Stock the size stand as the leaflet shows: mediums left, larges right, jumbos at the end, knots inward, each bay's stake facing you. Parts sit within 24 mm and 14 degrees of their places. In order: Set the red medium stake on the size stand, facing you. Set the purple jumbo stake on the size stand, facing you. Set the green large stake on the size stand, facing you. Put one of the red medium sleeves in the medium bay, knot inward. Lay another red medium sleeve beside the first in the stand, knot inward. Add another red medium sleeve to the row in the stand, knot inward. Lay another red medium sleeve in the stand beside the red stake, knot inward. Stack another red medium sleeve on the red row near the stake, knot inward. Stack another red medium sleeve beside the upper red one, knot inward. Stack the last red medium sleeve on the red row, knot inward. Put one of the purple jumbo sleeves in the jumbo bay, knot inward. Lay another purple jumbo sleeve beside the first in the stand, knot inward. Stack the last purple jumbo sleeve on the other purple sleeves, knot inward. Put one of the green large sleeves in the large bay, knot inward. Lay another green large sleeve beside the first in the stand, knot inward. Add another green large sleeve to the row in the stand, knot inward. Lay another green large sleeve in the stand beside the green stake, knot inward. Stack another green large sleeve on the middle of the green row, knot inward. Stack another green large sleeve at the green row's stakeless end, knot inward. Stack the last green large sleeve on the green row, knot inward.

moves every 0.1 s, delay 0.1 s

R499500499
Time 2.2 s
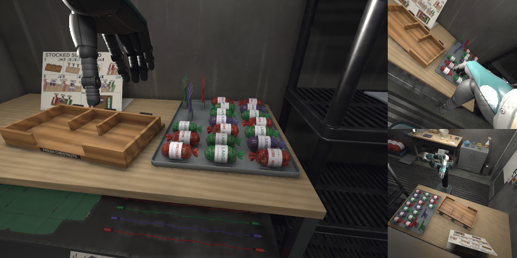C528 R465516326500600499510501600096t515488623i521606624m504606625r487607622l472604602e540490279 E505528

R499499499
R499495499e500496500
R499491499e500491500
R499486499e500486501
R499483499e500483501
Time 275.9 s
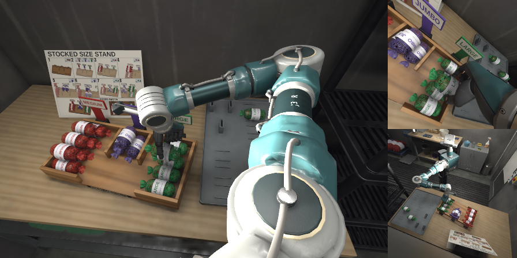C548 R472622344493595470522531593032t515515624i515579625m506545562r490543556l478542551e551555346 E445548

hold
hold
hold
hold
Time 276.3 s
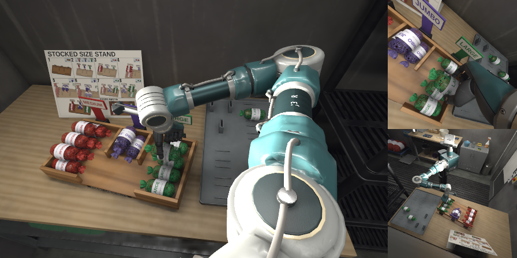C548 R472622344493595470522531593032t515515624i515579625m506545562r490543556l478542551e551555346 E445548

hold
hold
hold
hold
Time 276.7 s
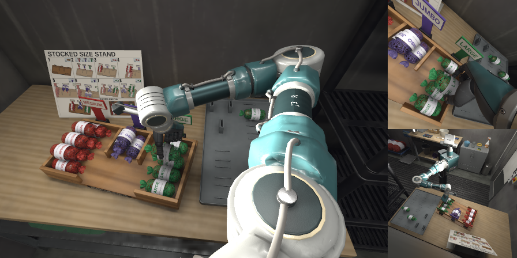C548 R472622344493595470522531593032t515515624i515579625m506545562r490543556l478542551e551555346 E445548

hold
hold
hold
hold
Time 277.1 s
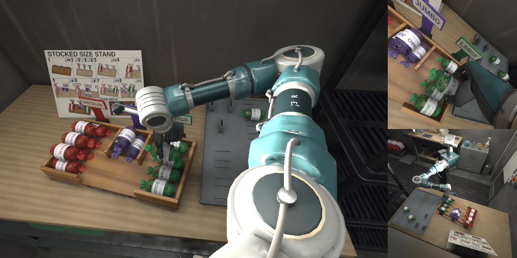C548 R472622344493595470522531593032t515515624i515579625m506545562r490543556l478542551e551555346 E445548

hold
hold
hold
R500505499
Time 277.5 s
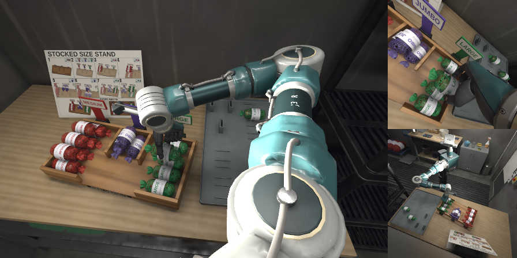C548 R472622344493595470522531593032t515515624i515579625m506545562r490543556l478542551e551555346 E445548

R500512500
R500519500500501500500
R500522499e496501502
R500519498
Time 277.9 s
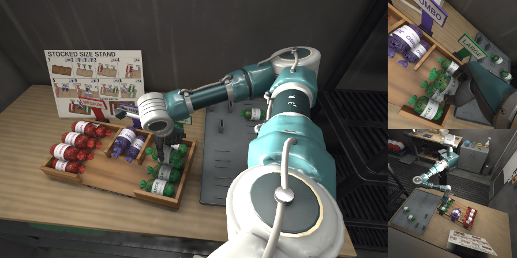C548 R472629345493595470523531592032t515515624i515579625m506545562r490543556l478542551e550556346 E445548

R500514499t501513498i501486498
R501508499t500504500i500495500
R500503499t500499500i500501500
Ri500502500
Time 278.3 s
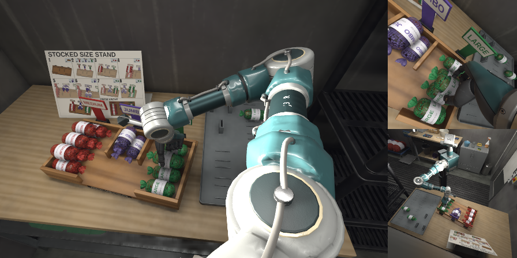C548 R472633345492595470523531592035t514512624i514579625m506545562r490543556l478542551e549556347 E445548

Rt500499500i500503500
Rt500499500i500503500
Rt500499500
Rt500499500
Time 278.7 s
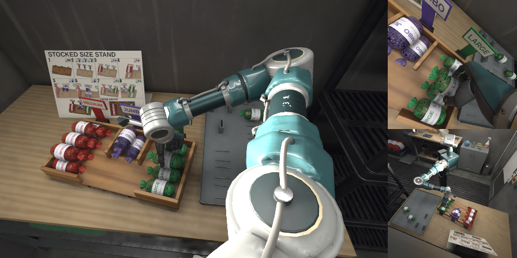C548 R472634345493595470523531592039t514510624i514582625m506545562r490543556l478542551e549556347 E445548

Ri500501500
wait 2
Rm500499503r500498502l500499502
Rm500499506r500499504l501498503
R501500498m500500507r500497505l501498506
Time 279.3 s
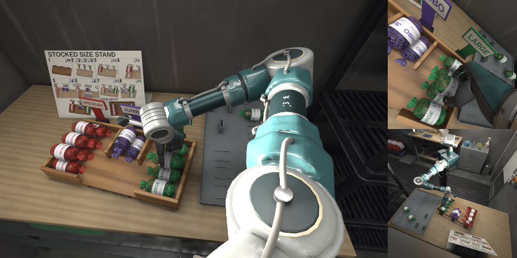C548 R472634345493595470523531592039t514509624i514583625m506544566r490542558l478541553e549557347 E445548

Rt501501500m500500506r500499506
Rm500500505l500500503
Rm500499504r500501503l500500502
Rr500500502l500500502
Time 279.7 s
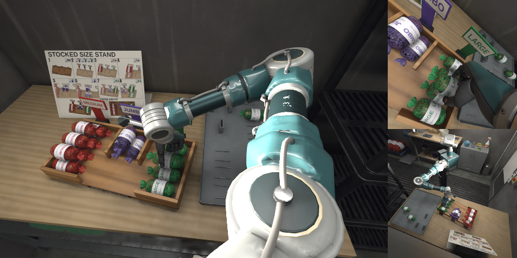C548 R472634345493595470523531592038t515510624i514583625m506544573r490541564l478540558e549557347 E445548

Rm500500501
R501496499r500499501
R501491501
R503484504
R507476507501500500500
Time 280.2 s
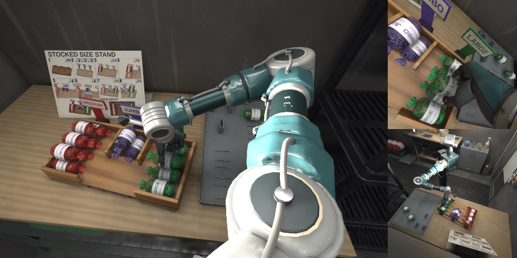C548 R472632345493595470523531592038t515510624i514583625m506543574r491540565l478540559e550556346 E445548

R515468510501499500500t500499500i501502500
R523462512502499500500
R533461514502499499500
R542466516503499499500t500499500
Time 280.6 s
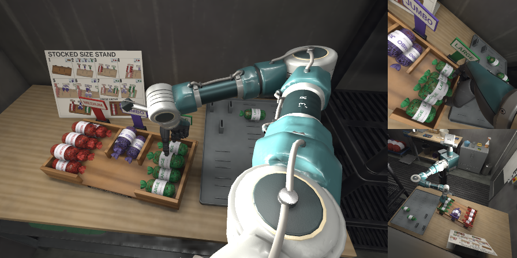C548 R479619350493596472522529593040t515510624i515585625m506543574r491540565l478540559e562553340 E445548

R549474518503498499500r500500501e549498465
R554481519504498499500e549500459
R557488519504498499500e546501455
R559494520504498499500e543499451
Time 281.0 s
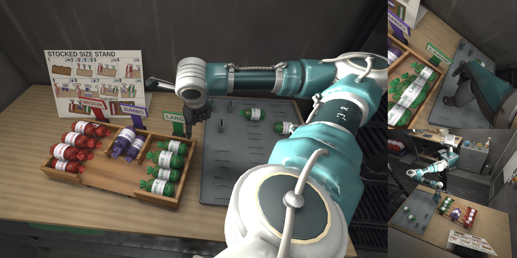C548 R499608358495597476520524595040t515509624i515585625m506543574r491540566l478540559e581552324 E445548

R560499520504498499500e537500451
R561500521505498499500e531500452
R560500521505498499500e525500454
R560500521505498499500e520500458
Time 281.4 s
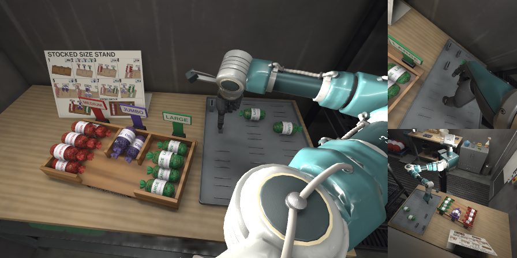C548 R524608367496598482517519597040t515509624i515585625m506543574r491540566l478540559e593552305 E445548

R560500521504498498500e515501463
R560499521504498498500e512501468
R559500521504498499500e509501473
R558502521505498499500e506502479
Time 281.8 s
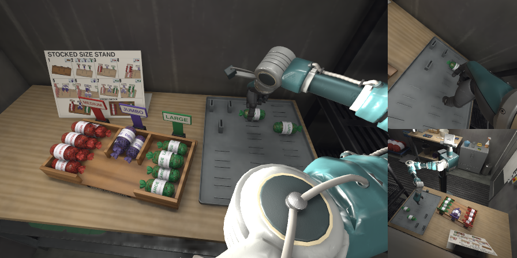C548 R548608377498599487515513598040t515509624i515585625m506543574r491540566l478540559e598552291 E445548

R557508520505498499500e504505484
R554515519504498499500
R551523518504498499500
R547531517504498499500e499517501
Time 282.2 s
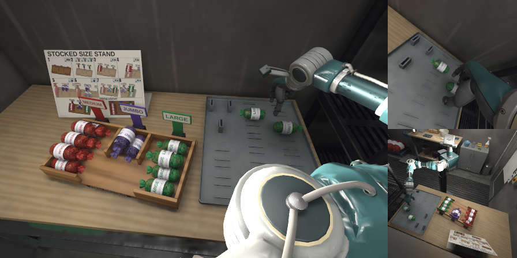C548 R572612385499600493512507599040t515509624i515585625m506543574r491540566l478540559e599553286 E445548

R543537515504498499500
R539540514
R532538512503499499500
R524532509
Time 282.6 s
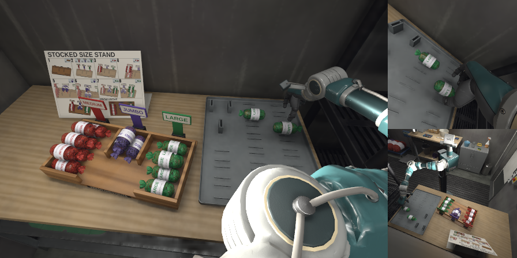C548 R590627392500600497510503599040t515509624i515585625m506544574r491540566l478540559e598561288 E445548

R515523506502499500500
R508514503
R503508501
hold
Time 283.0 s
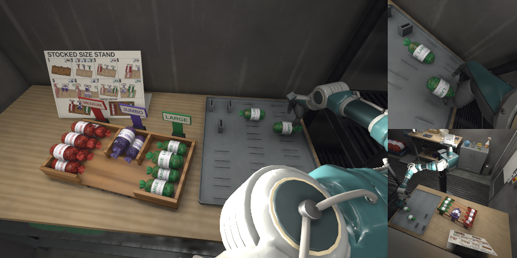C548 R596636394500600500509500600040t515509624i515585625m506544574r491540566l478540559e597565290 E445548

hold
hold
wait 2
R496499500
hold
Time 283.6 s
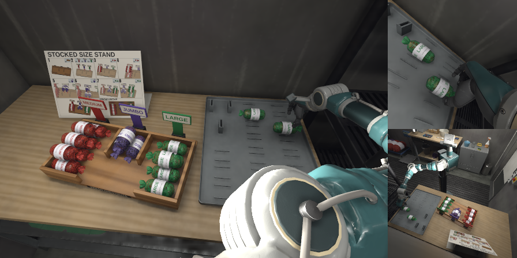C548 R596637394500600500509500600040t515509624i515585625m506544574r491540566l478540559e597565290 E445548

hold
hold
R497507501
R496515502
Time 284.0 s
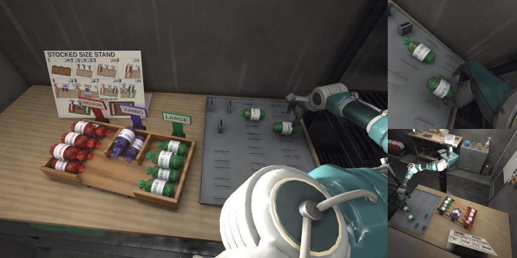C548 R596638395500600500509500600040t515509624i515585625m506544574r491540566l478540559e597565291 E445548

R495522503
R496525502e494516509
R497522500
R498516499t500503500i500497500
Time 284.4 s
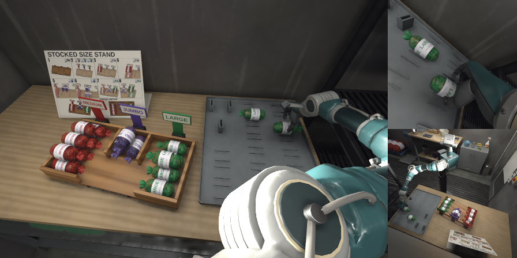C548 R595647396499600500509500600040t515509624i515585625m506544574r491540566l478540559e595570293 E445548

R498508499t500505500i500494500
R498504499
Rt500499500i500495500
Rt499500500i500499500
